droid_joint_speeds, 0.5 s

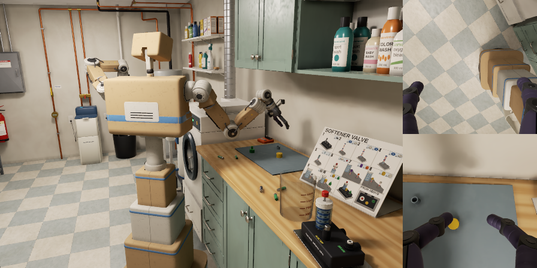R joints 26 21 63 111 -24 -107 100, 292 -699 220, 32 -50 -81, -84 -54 0, 47, tips 0 -32 146, 0 32 147. L joints 132 49 -122 107 -84 26 -128, 366 370 275, 0 0 -100, 0 -100 0, 126, tips 0 75 146, 0 -74 147. Torso joints 618. Base. Camera -1491 -710 642, 93 27 -26, 27 -96 -2

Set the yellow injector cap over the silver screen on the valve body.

[0.00, 0.00, -0.01, 0.00, 0.00, 0.00, 0.01, 0.62, 0.000, 0.000, 0.000, 0.000, 0.000, 0.000, 0.00, 0.00, 0.00, -0.01, 0.00, 0.00, -0.01, 0.00, 0.000, 0.000, 0.000, 0.000, 0.000, 0.000, 0.000, 0.016, 0.018, 0.099]
